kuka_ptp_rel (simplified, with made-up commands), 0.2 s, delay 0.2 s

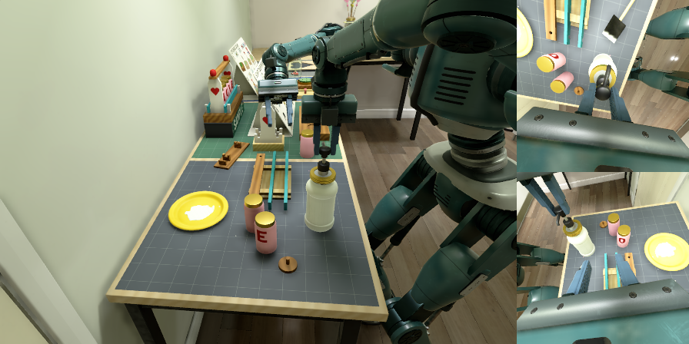R joints 71 72 -75 114 121 -55 -54, 421 -181 982, 11 75 -66, 99 -13 2, 44. L joints 118 13 -111 109 -68 69 162, 356 -2 981, 0 0 -100, -96 27 0, 26. Torso joints 379. Base. Camera 586 569 1316, -11 -83 -54, -99 16 -5

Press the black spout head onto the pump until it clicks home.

L: PTP_REL {A1 -0.10, A2 -0.07, A3 -0.04, A4 -0.25, A5 -0.02, A6 0.02, A7 -0.16}
L: GRIP(0.0)
